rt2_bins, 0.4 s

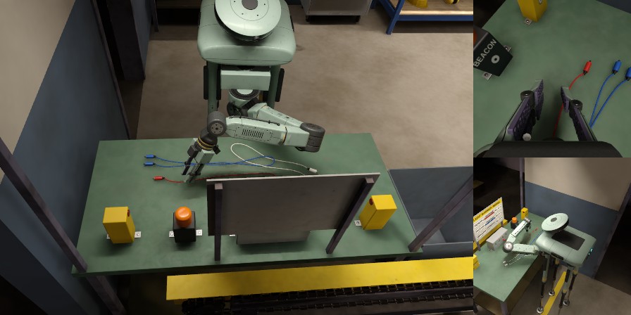R 577 -218 95, 27 -44 -86, -85 -53 0, 32. Base. Camera 1387 -95 1187, -64 5 -77, 1 100 5

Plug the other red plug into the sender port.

0 111 82 122 162 148 86 187 128 128 128
